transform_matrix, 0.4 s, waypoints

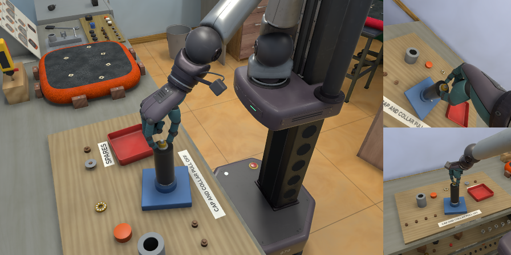R 482 227 975, 3 0 -100, 98 19 3, 13, tips 15 27 124, 15 68 125, 6 43 74, -10 40 66, -22 39 60. Camera 596 759 1478, -25 -72 -65, -94 34 0
matrix: -0.194 0.981 0.028 0.482 0.981 0.194 0.004 0.227 -0.001 0.028 -1.000 0.975; gripper: 0.013; thumb: 0.015 0.027 0.124; index: 0.015 0.068 0.125; middle: 0.006 0.043 0.074; ring: -0.010 0.040 0.066; little: -0.022 0.039 0.060

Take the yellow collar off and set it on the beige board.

matrix: -0.195 0.980 0.030 0.482 0.981 0.195 0.006 0.227 0.000 0.031 -1.000 0.973; gripper: 0.006; thumb: 0.015 0.033 0.124; index: 0.016 0.062 0.125; middle: 0.006 0.044 0.074; little: -0.021 0.039 0.060
